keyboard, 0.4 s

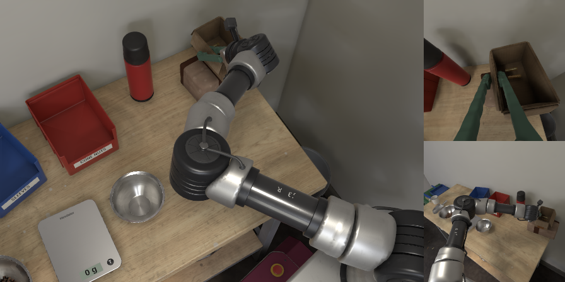R 32 1111 854, -42 72 56, 81 1 59, 15. Camera 1271, 4 88 47, 100 -4 0

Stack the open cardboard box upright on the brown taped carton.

> f7 x3
